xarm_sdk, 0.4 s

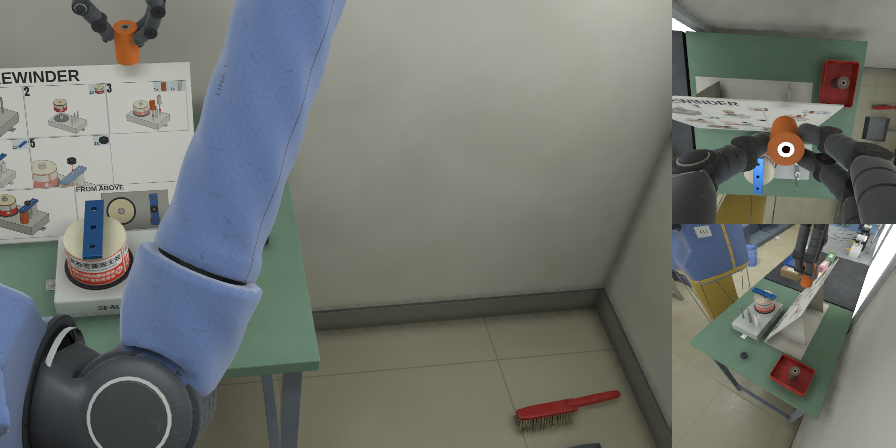R 751 -15 358, 0 0 -100, 27 -96 0, 27, tips 0 -26 176, 15 24 178, -15 23 178. Camera -440 -446 1203, 70 4 -71, 12 -99 7
arm.set_servo_cartesian([750.6, -14.6, 357.5, -180.0, -0.2, 15.5])
arm.set_gripper_position(150)
arm.move_thumb(0.0, -26.1, 175.9)
arm.move_index(15.2, 24.0, 177.7)
arm.move_middle(-15.2, 22.7, 177.7)

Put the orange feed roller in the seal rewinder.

arm.set_servo_cartesian([672.2, -55.5, 307.4, -179.9, 0.5, 15.5])
arm.set_gripper_position(67)
arm.move_thumb(0.0, -12.7, 171.4)
arm.move_index(15.2, 13.3, 174.0)
arm.move_middle(-15.2, 12.2, 174.0)
